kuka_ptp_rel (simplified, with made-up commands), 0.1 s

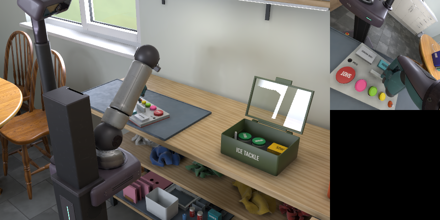R joints -1 43 42 73 -7 90 -128, 471 238 77, 17 -4 -99, -96 21 -17, 0, tips 21 44 80, 18 47 124, 6 44 74, -10 40 66, -22 38 60. Torso joints 598. Base. Camera -730 -1012 879, 67 60 -44, 66 -75 -2

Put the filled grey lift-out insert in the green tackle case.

PTP_REL {A1 0.17, A2 -0.05, A3 -0.01, A4 0.08, A5 -0.01, A6 0.02, A7 -0.14}
